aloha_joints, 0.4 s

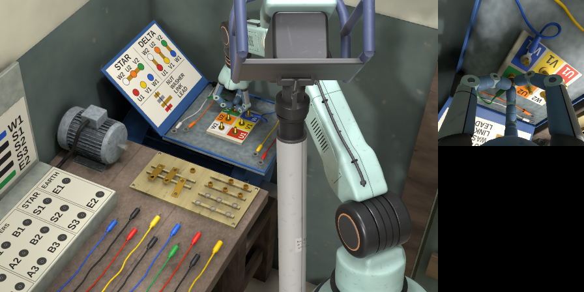R joints -3 44 61 -1 64 -130, 618 28 29, 1 -1 -100, -69 73 -1, 8, tips 0 -8 129, 12 7 135, -11 7 133. Torso joints 166. Base. Camera -847 685 1344, 68 -28 -67, -37 -93 2
[-0.046, 0.764, 1.065, -0.017, 1.112, -2.273, 0.05, 0.000, -0.008, 0.129, 0.012, 0.007, 0.135, -0.011, 0.007, 0.133, 0.166, 0.000, 0.000, 0.000]

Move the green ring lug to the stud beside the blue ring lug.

[-0.045, 0.771, 1.063, -0.016, 1.109, -2.274, 0.00, 0.000, -0.008, 0.130, 0.004, 0.003, 0.129, -0.005, 0.003, 0.128, 0.166, 0.000, 0.000, 0.000]
